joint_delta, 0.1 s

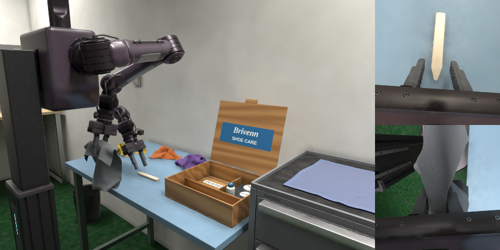R joints 98 6 -121 133 -53 0 -59, 148 -30 185, -29 0 -96, 96 0 -29, 26. L joints 58 36 -103 98 -34 -13 52, 375 -4 52, 3 -50 -86, -100 -7 0, 44. Torso joints 860. Base. Camera -363 -1035 523, 71 68 -21, 69 -72 0

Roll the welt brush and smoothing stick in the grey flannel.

R491464483496490436521490 L483477496464515503487496 B500500500
